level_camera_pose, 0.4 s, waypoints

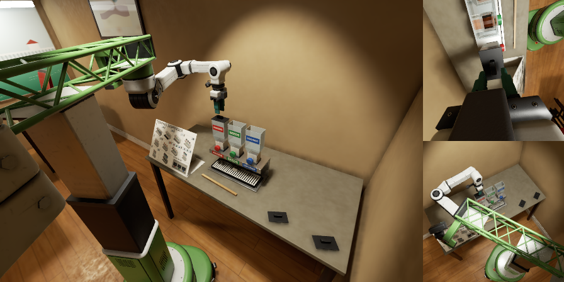R 11 460 1004, 0 100 0, -62 0 -79, 34. Base. Camera 890, -4 55 83, 100 8 0
R503615501500600500438500421034 B500500500

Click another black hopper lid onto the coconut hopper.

R503612501499600500438499421034
